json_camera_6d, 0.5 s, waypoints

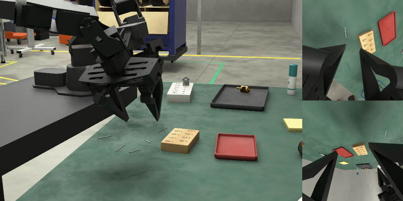R -19 24 779, 40 73 56, -84 4 54, 66. L 2 -29 1004, 31 95 9, 52 -9 -85, 30. Camera 1162, -1 -97 -26
{"right": {"position": [-0.019, 0.024, 0.779], "rotation": [-0.370, 0.686, -0.627, -0.839, 0.043, 0.542], "gripper": 0.066}, "left": {"position": [0.002, -0.029, 1.004], "rotation": [0.793, -0.311, 0.524, 0.523, -0.095, -0.847], "gripper": 0.030}}

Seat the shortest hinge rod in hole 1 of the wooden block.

{"right": {"position": [-0.019, 0.024, 0.779], "rotation": [-0.370, 0.685, -0.628, -0.839, 0.044, 0.542], "gripper": 0.066}, "left": {"position": [-0.005, 0.002, 0.980], "rotation": [0.942, -0.335, -0.011, -0.008, 0.009, -1.000], "gripper": 0.030}}
